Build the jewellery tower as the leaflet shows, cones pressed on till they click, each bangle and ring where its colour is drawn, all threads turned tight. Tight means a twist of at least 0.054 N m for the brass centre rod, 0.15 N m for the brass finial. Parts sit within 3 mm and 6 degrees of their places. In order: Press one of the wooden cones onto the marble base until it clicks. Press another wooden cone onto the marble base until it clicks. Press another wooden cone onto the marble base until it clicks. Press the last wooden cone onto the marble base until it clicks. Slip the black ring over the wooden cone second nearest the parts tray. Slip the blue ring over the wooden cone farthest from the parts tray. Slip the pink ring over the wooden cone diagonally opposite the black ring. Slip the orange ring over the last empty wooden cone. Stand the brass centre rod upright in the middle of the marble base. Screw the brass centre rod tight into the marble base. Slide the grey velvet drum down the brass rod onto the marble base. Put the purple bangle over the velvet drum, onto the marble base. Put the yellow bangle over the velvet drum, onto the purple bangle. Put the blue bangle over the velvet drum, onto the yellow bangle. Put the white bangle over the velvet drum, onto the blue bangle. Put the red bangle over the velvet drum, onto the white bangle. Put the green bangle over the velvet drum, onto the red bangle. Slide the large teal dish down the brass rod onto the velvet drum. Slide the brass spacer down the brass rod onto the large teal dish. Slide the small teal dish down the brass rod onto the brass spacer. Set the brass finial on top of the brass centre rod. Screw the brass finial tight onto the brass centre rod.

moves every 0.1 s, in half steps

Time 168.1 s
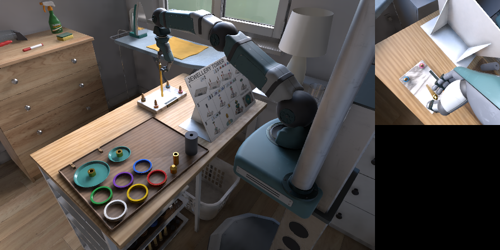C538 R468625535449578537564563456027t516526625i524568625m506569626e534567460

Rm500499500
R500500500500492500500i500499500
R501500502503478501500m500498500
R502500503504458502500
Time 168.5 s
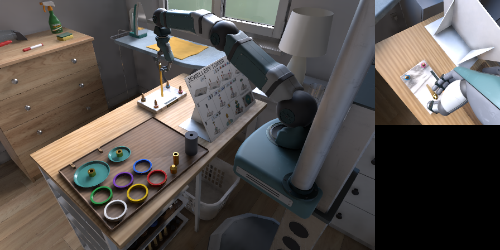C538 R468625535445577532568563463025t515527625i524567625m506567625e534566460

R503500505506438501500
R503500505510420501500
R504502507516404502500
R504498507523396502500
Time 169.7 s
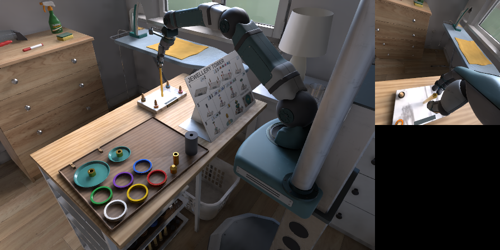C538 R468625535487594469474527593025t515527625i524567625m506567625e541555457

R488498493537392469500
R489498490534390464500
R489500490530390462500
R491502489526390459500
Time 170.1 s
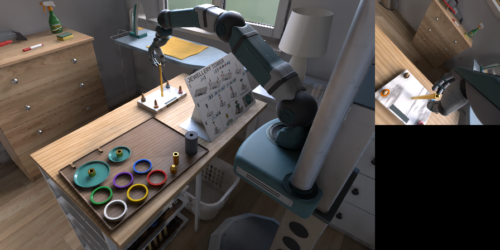C538 R467625535526597499419522554025t515527625i524567625m506567625e538558457

R494504490523388459500
R497502488520386456500
R500504488515386457500
R503504491511386457500
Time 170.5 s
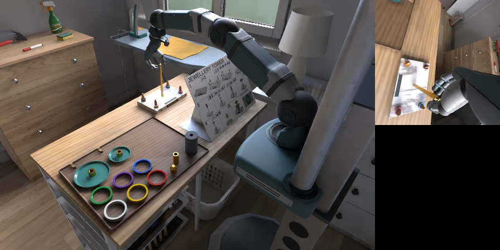C538 R467625534538584540413546486025t515527625i524567625m506567625e534563457

R506504494507386460500
R508502497502386463500
R509502499500386467500
R508502502498388471500
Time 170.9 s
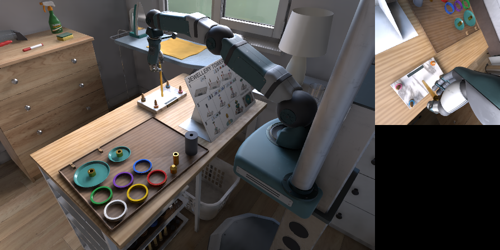C538 R467625534513575565463565433025t515527625i524567625m506567625e531569458

R508500502495388474500
R509500503497394481500
R509500503496408486500
R507498503496426491500
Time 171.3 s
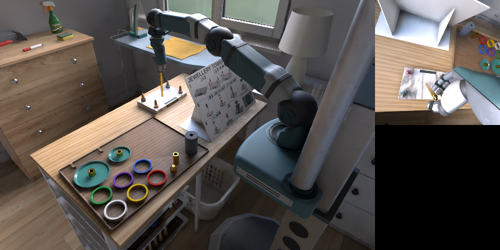C538 R468625535477577560524564427025t515527625i524567625m506567625e531571459

R504500502498444494500
R502500503499466498500
R503498501500486500500
R500500500500496500500
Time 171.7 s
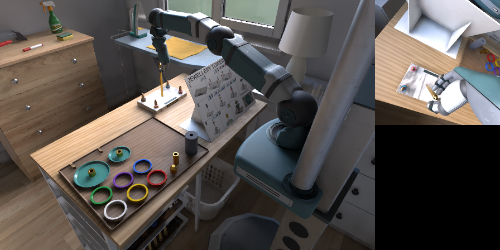C538 R468625535466578553540563434025t515527625i524567625m506567625e532570460

hold
hold
Rt500505500i500495500m500495500
hold
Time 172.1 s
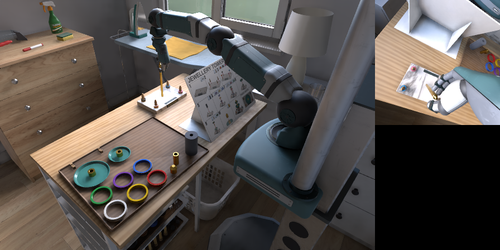C538 R467625535466578553541563434021t515529625i524565626m506565625e532570460

Rt500505500i500495500m500495500
Rt500505500i500495500m500499500
Rt500505500i500494500
Rt500505500i500499500
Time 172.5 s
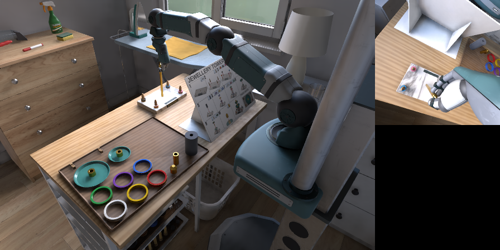C538 R467625535466578553541563434013t515533625i525560626m506563626e532570460

Rt500504499i499497499m500497499
Rt501509497i498495498m500494498
Rt502515495i498491497m500491497
Rt501510497i499494498m500494498
R500500500500508500500t501510497
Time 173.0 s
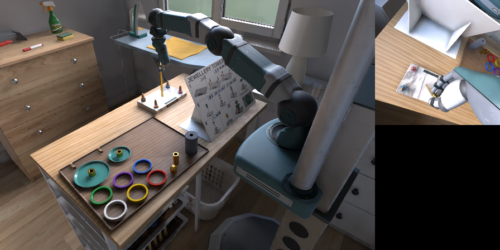C538 R467625535467578553541563434011t515535624i524560626m506562626e532571460

R499500498501524502500
R496500498502544503500
R496500498503562508500t501511496i499494498m500494497
R494500499505580511500t501513495i498493497m500493497
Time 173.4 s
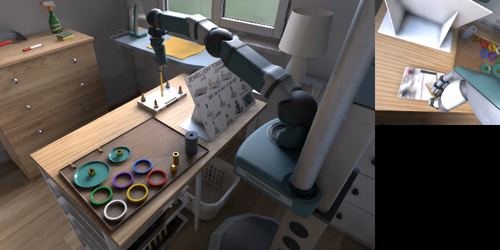C538 R467626535481577561519564425011t515534624i524560625m506562625e530572460

R493500497505598516500t502515495m500493497
R492498498505610523500t502515495i498493498
R493498500504614528500
R493498500502614532500
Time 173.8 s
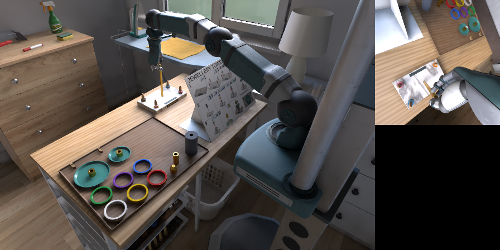C538 R468626534519576563455563437011t513534624i524559625m506561625e530570458

R492496503499614536500
R493496507497614540500t504515495i498493498m500492497
R494494509494614542500
R498494511489614543500t502513496i498492497
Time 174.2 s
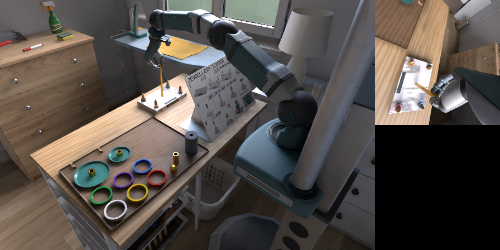C538 R467625534539586534410543495006t515537623i524558625m506559625e533564457

R500496512485612543500
R502496511480612544500
R505496511477612541500
R508498512471612540500
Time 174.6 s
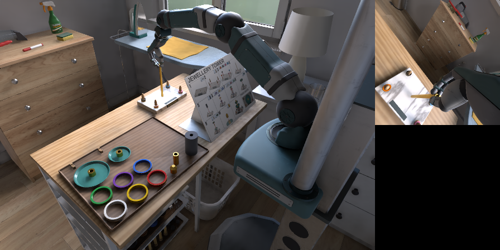C538 R467625535522597494424521561004t515538623i523555624m506558625e538558457

R509500511469610537500t500512496i499496499
R512502507465610534500
R512504504463610531500t499510496i499497499
R511506502461610525500t499509497i500498499m500496499
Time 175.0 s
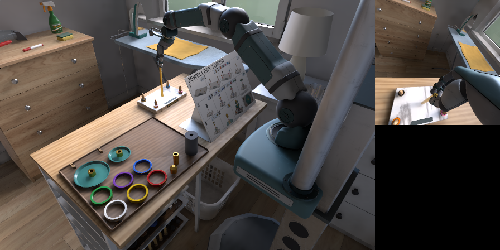C538 R468625535481593468483529594005t515537624i523555625m506559624e541555457

R511506498459610522500t499511496
R508506495459610517500t500513495i499497499m500494498
R506506491460610512500t502515494m500492497
R503506491462608508500t503516495
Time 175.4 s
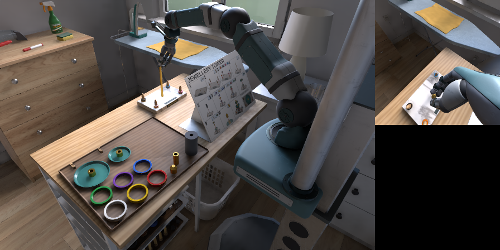C538 R468625536444579474546555569008t511535624i523555624m507561625e542556458

R500506488464608504500t506516495i499496499
R495504489469610501500m499492498
R492504488473610498500
R489502490480602499500
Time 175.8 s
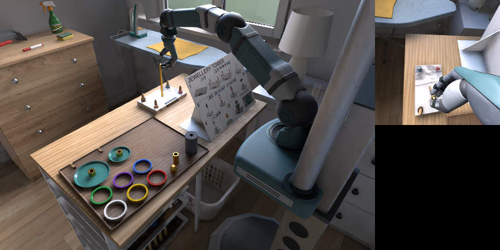C538 R469625535434575507575565505009t509534624i523554624m507561625e538560459

R490504492486590497500
R490504495489572498500
R491506497494554499500i499496498m499490496
R492506498497534499500
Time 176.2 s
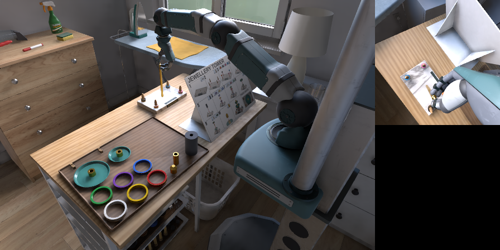C538 R468625535447578533567563460007t508535624i523554624m506561625e535566459

hold
R494504502500504500500m500493497
hold
hold
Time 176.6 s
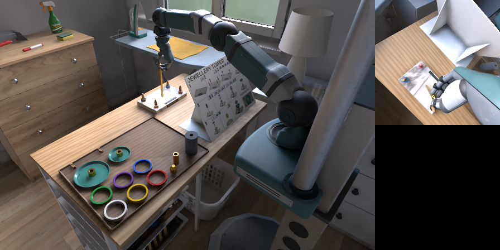C538 R468625535450578537564562455006t508536623i524554624m506559625e534567460

R497506502t508513496i499498499m500494498
Rt508504499i500503500m501500499
Rt507495500i501510501m501505500
Rt507491501i501512502m501507501
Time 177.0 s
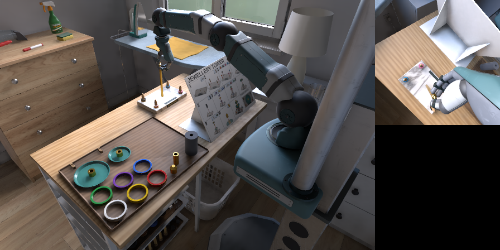C538 R468625535449578537564563455013t512533624i525560624m506562624e534567460

Rt506491501i501511502m500508501
Ri499505501m500504501
Rt500498500i499501500m500501500
Rt499500500
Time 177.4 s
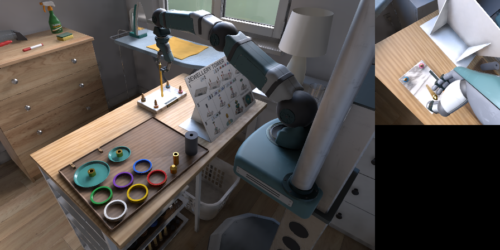C538 R468626535449578537564563455026t516526624i524567626m506567626e534567460

R498500501500490500500
R501500502503476501500t500501500
R502500503504458502500
R505498504506440501500
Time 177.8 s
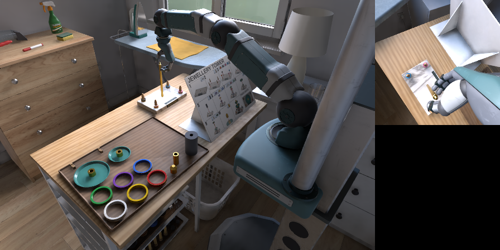C538 R468626535442577526571564471025t515527624i524567626m507567625e535565459

R503498505511420502500
R503500508517404504500
R503500508523394502500
R503500508526392500500
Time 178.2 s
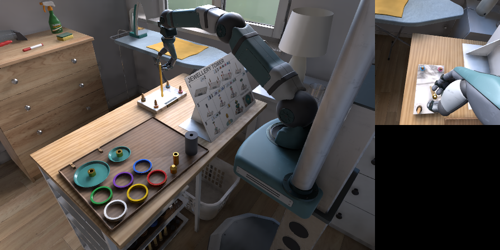C538 R468626535435575492570564531025t515527624i524567626m506567625e539559459

R499498506531390497500
R499496506534390494500
R496496505537390491500
R493496504539392487500
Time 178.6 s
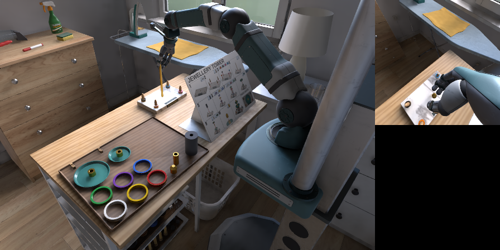C538 R468625535457584467524546585025t515527624i524567626m507567625e542556458

R489496502540392481500
R489496498540390477500
R490498495539390472500
R488498493537390469500
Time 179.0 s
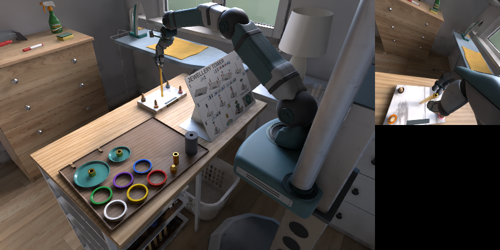C538 R468625535498597474458522588025t515527624i524567626m507567625e541556457

R487500491534390464500
R489502490530390462500
R491502489526390459500
R495502489523388459500
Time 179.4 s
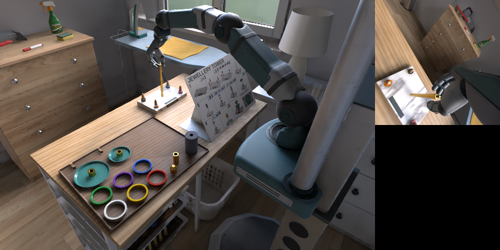C538 R467625535532594509412527538025t515527624i524567626m507567625e537559457

R497502488521386458500
R500504488515386457500
R503504491511386457500
R506504494507386460500
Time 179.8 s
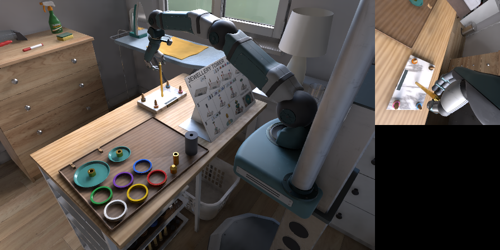C538 R467626534535580549421553469025t515527624i524567626m507567625e533565457

R508502497502386463500
R509500499500388467500
R508502502498388471500
R508500502495386474500
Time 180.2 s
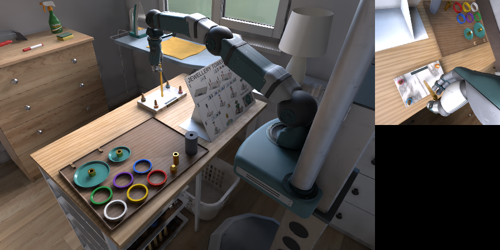C538 R467626534504575566480565427025t515527624i524567626m507567625e530570458

R509500503496394479500
R509500503496408486500
R507500503497426492500
R504500502498446494500
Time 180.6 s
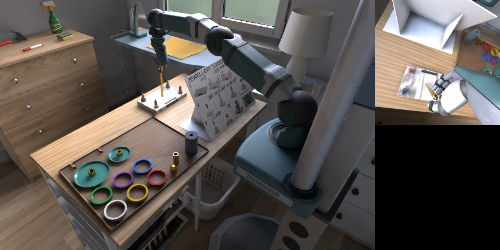C538 R467626535472577557533563430025t515527624i524567626m507567625e531571459

R501500502499466498500
R501500502499484498500
R502498499500496500500
R500500500
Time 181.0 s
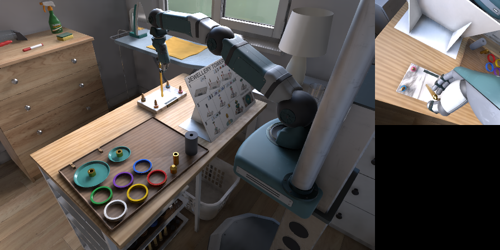C538 R468626535466578553541563434025t515527624i524567626m507567625e532570460

hold
Rt500504500i500494500m500495500
hold
Rt500504500i500494500m500495500
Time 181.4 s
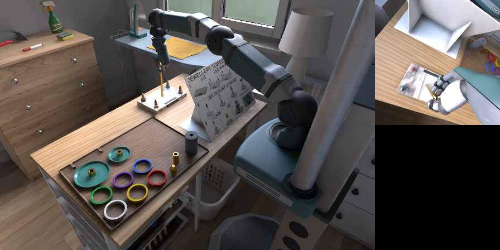C538 R467626535467578553540563434018t515530624i524562626m507564626e532570460

Rt500504500i500494499m500499499
Rt500504500m500500499
Rt500504500i499499499
Rt500501500i499498500m500499500
Rt501506498i499495499m500495499
Rt501512496i499492498m500493498
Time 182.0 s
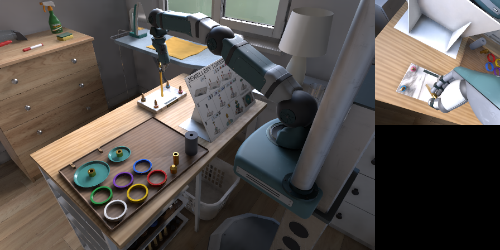C538 R467626535467578553540563434013t515533624i524559626m506563625e532570460

Rt501510497i499494498m500494498
R500500500500508500500t501510497i498494498m500494498
R499500498501524502500
R497500499502542503500
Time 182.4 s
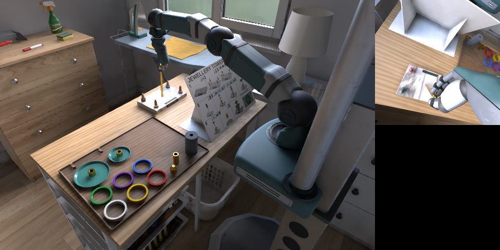C538 R468626534472578557532563429012t515534624i524558625m506563625e531571460

R494500499503562508500
R493500497505582511500t501512497i499493498m500493498
R492500498504598517500t501513496m500492497
R493500500505608523500t502515495i498492497m499491497
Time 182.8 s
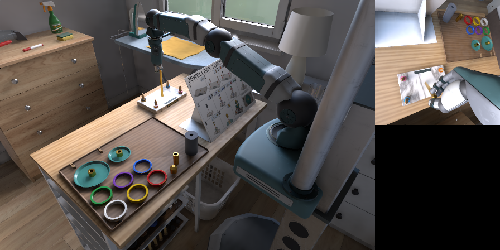C538 R467626534504575565481565426012t514533624i525558625m507562626e530572459

R493500500504614528500
R494498502502614532500
R493496504499614536500
R493496507496614538500
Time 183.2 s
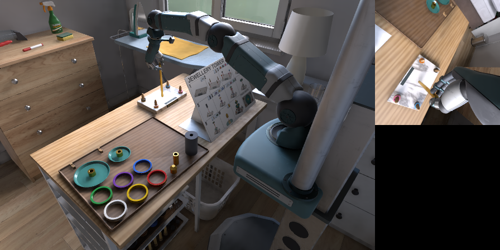C538 R467626534536580548421553469008t514536623i524557625m505560625e532567458

R494494509494614542500
R498494511489614543500t502512496i498492497m500494497
R500496512485612543500
R503496512480612544500
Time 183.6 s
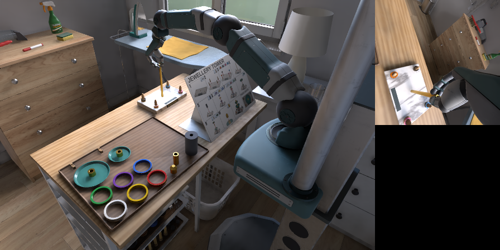C538 R467626534533594509412527538003t515538623i524554624m506558624e536561457

R506496513477612541500
R509500511471612540500
R511500510469610537500t499511497i499496499
R512502507465610534500
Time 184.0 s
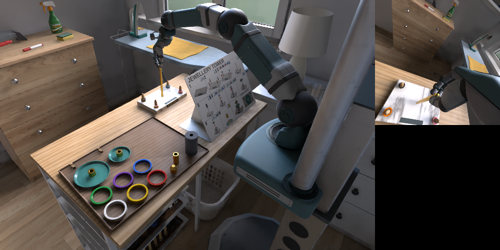C538 R467625535498597474458522588004t516538623i524554624m505558624e540556457

R510504505462610529500
R511506502460610526500t501510497m501496499
R512508500459610522500t502512495
R509508496460610516500t502514495i499495498m500494499
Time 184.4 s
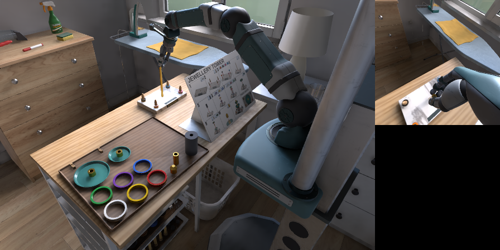C538 R468625536456584468525546585007t515534625i524554625m506559624e542555458

R506506491460608512500
R502506489462610508500i499496499
R500504488466610506500
R495504489471610502500
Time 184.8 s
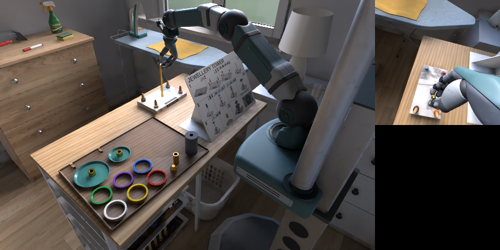C538 R469625535434575493570564531009t513533625i524553625m506560625e540557458

R491504489473608498500
R492504491479602497500
R491504494484590498500
R491504494492572498500
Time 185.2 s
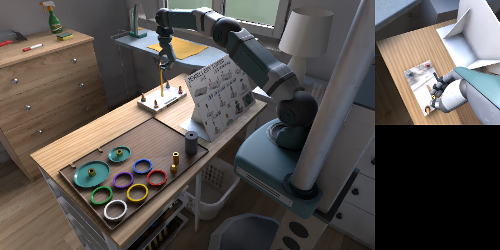C538 R468625535442577527571564471007t510534624i524553625m505560625e536563459

R492504495494554499500
R494506499497534499500
hold
R496506500500504500500
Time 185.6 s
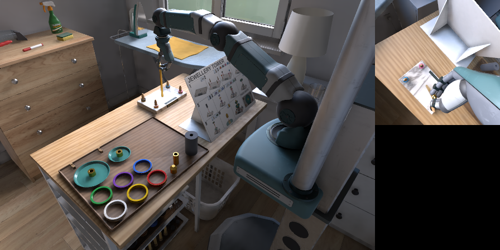C538 R468625535449578537564563455007t510534624i524553625m505560625e534566460

hold
hold
Rt506513495i499498498m500495497
Rt506505498i500504500m501500499
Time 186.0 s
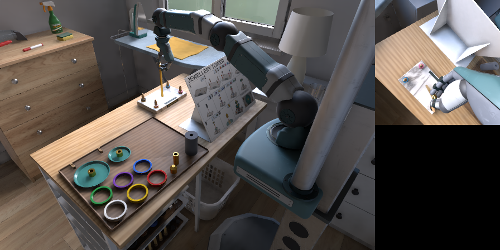C538 R468625535450578537564562455007t510534624i524553624m505560625e534567460

Rt505496500i501511501m501505500
Rt505493501i500513502m501507501
Rt504492501i500512501m501507501
Ri499506500m500503500
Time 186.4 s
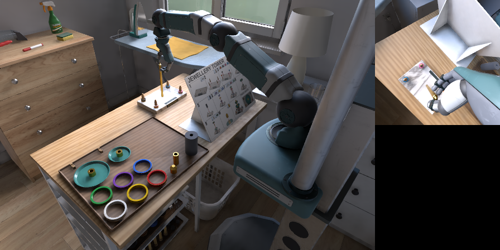C538 R468626535449578537564563455025t515527624i524567625m507567625e534567460

Rt500498500i500501500
hold
R501500502500490500500t500501500i500499500
R501498502503476501500
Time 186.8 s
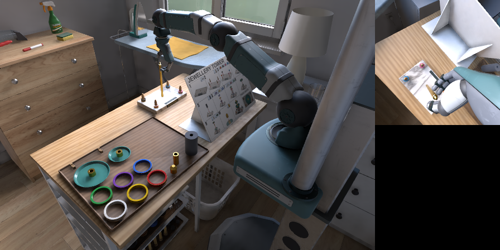C538 R468626535448578534566563458025t515526624i524567625m506567625e534567460

R502498503504458502500
R503500505506440501500
R504500507511420502500
R502500506517404504500
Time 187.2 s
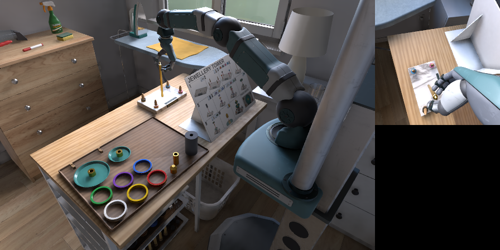C538 R468626535435576511576565497025t515527624i524567625m506567625e537563459

R503498505523394502500
R502500506526392500500
R500500507531392497500
R497496507534390494500
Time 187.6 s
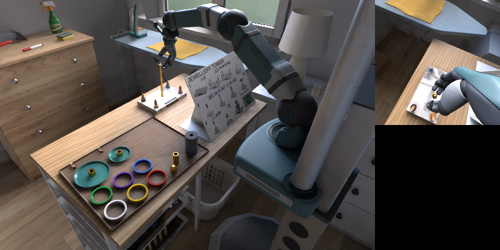C538 R468626535442578476552558563025t515527624i524567625m506567625e541557458

R496496505537390491500
R495496503539390487500
R492496503540390481500
R489496498540390477500
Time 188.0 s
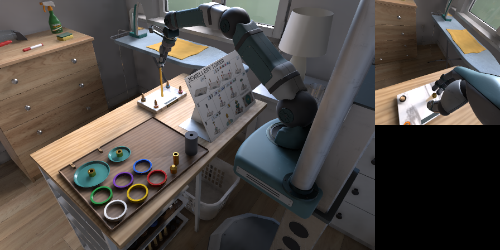C538 R468625535476591466491533594025t515527624i524567625m506567625e542555458

R488498496538392473500
R487498494537392469500
R488498493535390466500
R491500489530388462500
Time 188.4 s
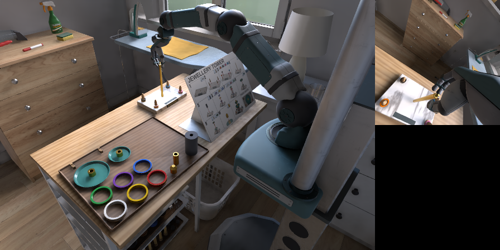C538 R467625535518598490429520568025t515527624i524567625m506567625e539557457

R492502488526390459500
R492504488523388459500
R495504489521386458500
R500504488515386457500
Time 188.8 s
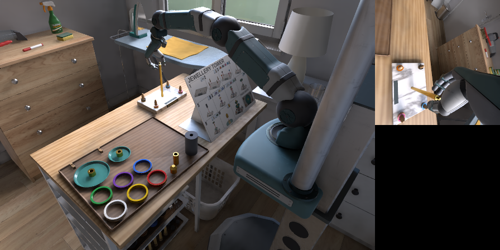C538 R467626534538587530408539503025t515527624i524567625m506567625e535562457

R503502491511388457500
R506502494507386460500
R508502497502386463500
R509502499499386465500
